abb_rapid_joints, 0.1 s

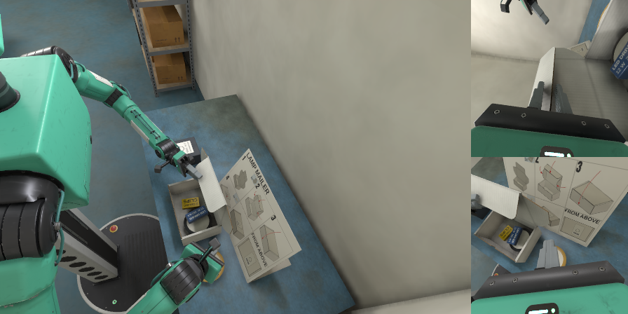R joints -14 40 7 134 -123 73 -16, 443 -290 240, 50 45 -74, 66 -75 -1, 0. L joints 13 40 -61 111 38 10 78, 450 2 196, 52 -85 5, 9 0 -100, 22. Torso joints 822. Base. Camera 384 -505 1039, 22 55 -81, 96 -28 8
T_ROB_R: MoveAbsJ [-13.8,39.7,7.4,133.5,-122.6,73.5,-16.3], vmax, fine, tool0;
T_ROB_R: g_MoveTo 0.0;
T_ROB_L: MoveAbsJ [13.1,39.7,-61.1,111.4,37.9,10.4,78.0], vmax, fine, tool0;
T_ROB_L: g_MoveTo 22.1;
Set_torso [821.6];
Set_base [0.0,0.0,0.0];

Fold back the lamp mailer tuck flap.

T_ROB_R: MoveAbsJ [-9.6,39.8,4.5,132.4,-122.6,77.2,-11.9], vmax, fine, tool0;
T_ROB_L: MoveAbsJ [10.1,39.9,-57.7,115.2,40.5,4.7,78.7], vmax, fine, tool0;
T_ROB_L: g_MoveTo 36.2;
